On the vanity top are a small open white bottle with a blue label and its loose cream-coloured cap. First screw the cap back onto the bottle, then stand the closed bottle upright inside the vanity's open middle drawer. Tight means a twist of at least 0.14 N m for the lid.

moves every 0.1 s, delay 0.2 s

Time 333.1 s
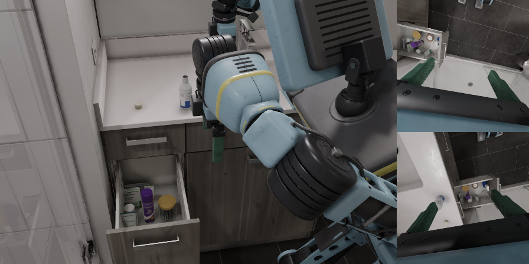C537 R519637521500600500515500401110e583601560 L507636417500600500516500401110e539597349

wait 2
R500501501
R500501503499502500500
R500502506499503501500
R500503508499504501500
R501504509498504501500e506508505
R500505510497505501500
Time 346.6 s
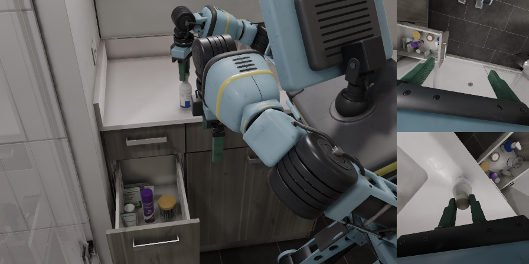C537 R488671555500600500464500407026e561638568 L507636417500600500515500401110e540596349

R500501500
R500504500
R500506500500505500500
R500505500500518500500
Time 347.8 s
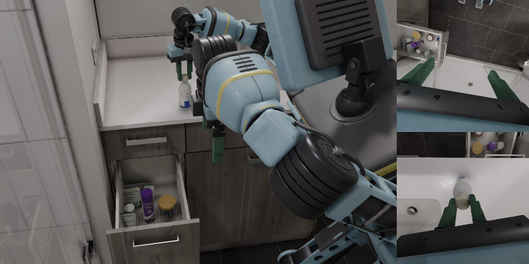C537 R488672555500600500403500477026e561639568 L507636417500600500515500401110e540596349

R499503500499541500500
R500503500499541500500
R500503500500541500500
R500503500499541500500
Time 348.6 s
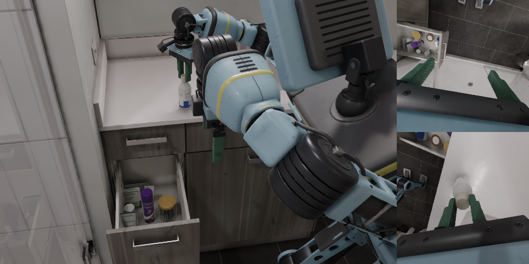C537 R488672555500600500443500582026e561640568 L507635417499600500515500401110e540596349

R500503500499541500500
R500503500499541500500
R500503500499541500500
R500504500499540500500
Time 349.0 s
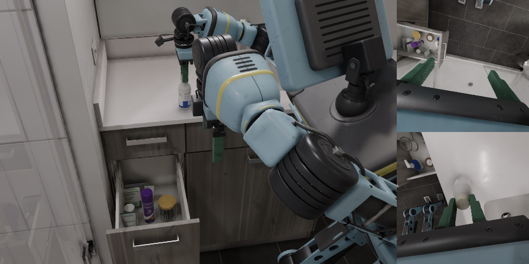C537 R488672555500600500499500600026e561640568 L507636417500600500515500401110e540596349

R500503500499539500500
R500503500499535499500
R500503501499523499500
R500503500500509500500
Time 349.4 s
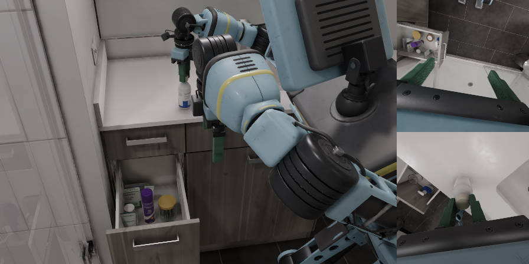C537 R488672555500600500552500585026e561640568 L507636417500600500515500401110e540596349

R500503500
hold
hold
R500498500 L499504502502497499500
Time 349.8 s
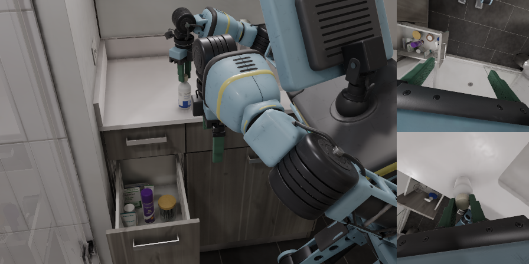C537 R488672555500600500559500581026e561640568 L507636417500600500515500401110e540596349

R500492498 L498509505505494497500
R499481489500499500500 L497518509511488493500
R498475478500496500500 L496526513516482490500
R498480463500489500500 L494533516520476488500
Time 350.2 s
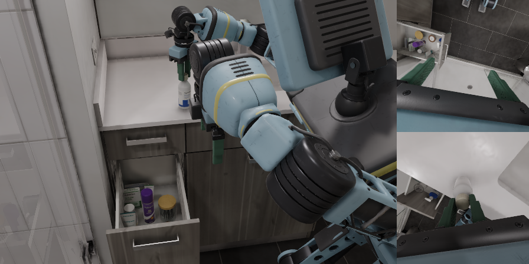C537 R488668553500600500558500581026e559639567 L506639419504600509525507403110e538600347

R497489452500482500500 L492537520523473486500
R496500448500479500500 L491539521525472485500
R496506447500478500500e481495490 L490539521525471485500
R496511447499478499500e480494489 L489537522525471485500
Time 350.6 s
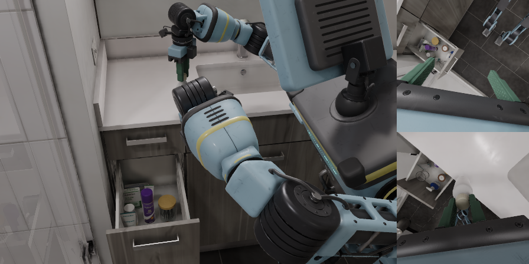C537 R486663535500600500538500592026e552638564 L503655427513589544562527426110e533616337

R495513448499479500500 L488535522525471485500e499541477
R495517449500479500500 L487535523525471485500e501539482
R495519450500479500500 L486533525525471486500
R494520451499479500500 L485531527524472486500
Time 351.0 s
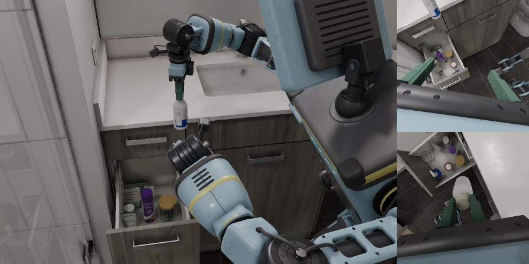C537 R485669512500600500507500600026e542636559 L498670437504564576591528471110e532633328

R494520453499479500500 L484529527524473486500
R494520454500479500500 L484527530523474487500
R495521454500480501500 L484526531521475488500
R495519460500483501500 L485525532514484493500
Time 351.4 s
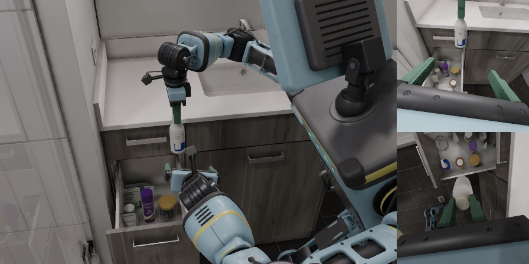C537 R482678491501600500475500597026e531637550 L491683449480536591598510517110e531645330

R496515468500486500500 L485525533505493498495
R497510477499490500500 L487524536
R498506485499493500500 L488521537500500500478
R499503494 L489518536
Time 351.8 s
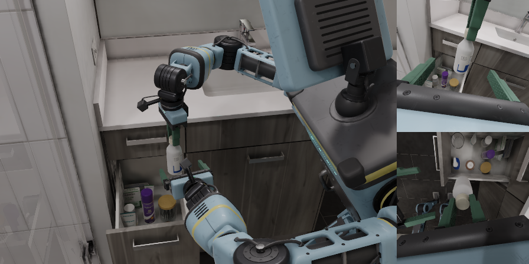C537 R481685477500600500455500589026e523640541 L485694463469526591595500532105e525650346

L489516534500500501483
L490513529
L493511523500500500496
L495507515
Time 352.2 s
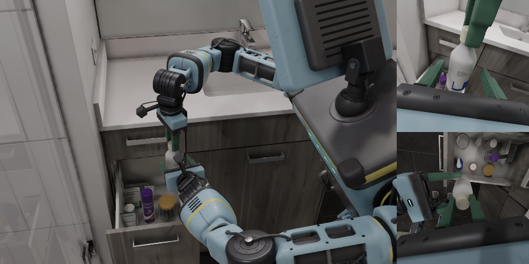C537 R480686475501600499453501588026e522640540 L480701477469526592595500532074e525663360

L497505509500500500470
L498502504
hold
hold
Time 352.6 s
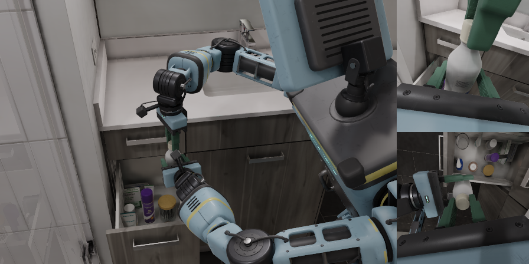C537 R481686475501600500453501588026e522640540 L478703481469526592595500532047e527670364

hold
L502500501499500500493
L502500501499500500504
hold
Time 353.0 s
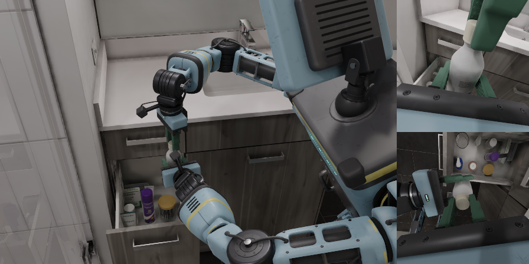C537 R481686475501600500453501588026e522640540 L478703481469526591595499532046e527669364

hold
hold
hold
R499499499500517501500e501496501
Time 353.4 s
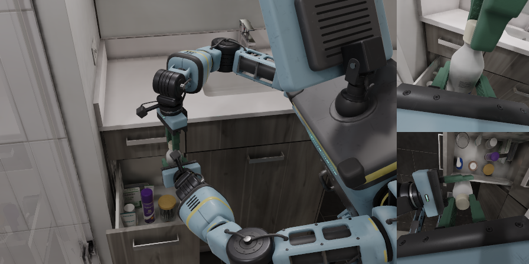C537 R481686475501600500453501588026e522640540 L478703481469526591595499532046e527668364

R499499499500535501500
R499499499500542501500
R499500499500542501500
R499499499500539501500
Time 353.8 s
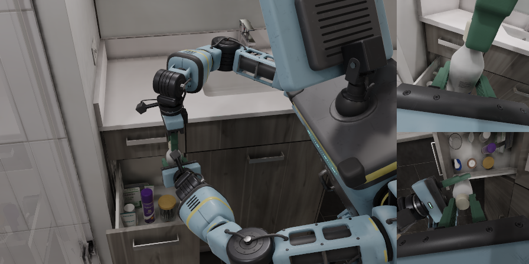C537 R481686475501600500490500600026e522639540 L478703481469526591595500532046e527668364

R499499499500535501500
R499499500500530501500e501496501
R498499500500526501500
R498499500500523501500 L501500501
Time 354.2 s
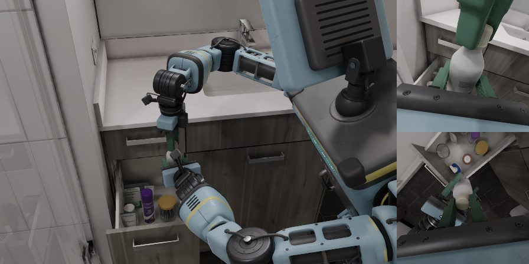C537 R481686475501600500541499591026e522639540 L478703482469526591595500532046e527668364

R499499499500521501500
R499499499500520501500
R499499499500519501500
R499499500499519501500
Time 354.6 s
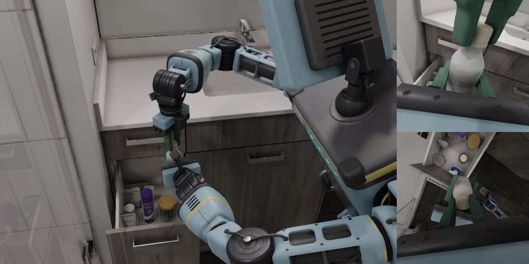C537 R481686475501600500566499575026e522639540 L478703482469526591595500532046e527669365

R499500500499519501500
R499499500500515501500
R500500500500499500500 L500500500500500500500
hold
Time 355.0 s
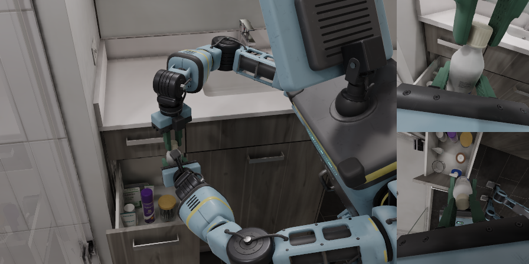C537 R481686475501600500582499557026e522639540 L478703482470526592595500532046e527669365

hold
hold
hold
L501499500500501500519
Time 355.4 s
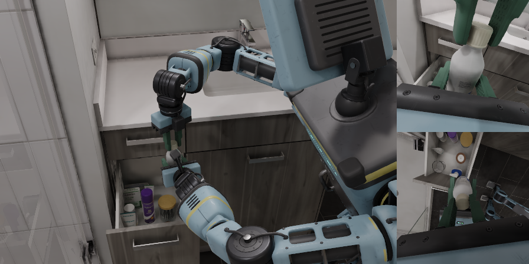C537 R481686475501600500580499560026e522639540 L478703482469526591595500532046e527668365

hold
hold
R500499500
L501500499500500499520
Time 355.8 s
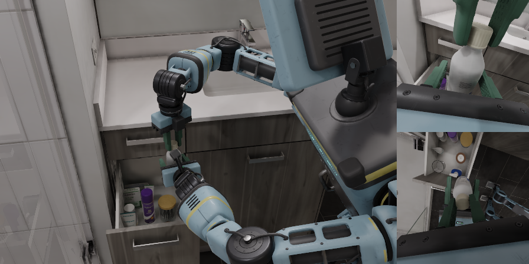C537 R481686475501600500579499561026e522639540 L478703482469526591595500532065e527668365

L503499493
L505496485500500500516
L509491471
L513487458500500500511
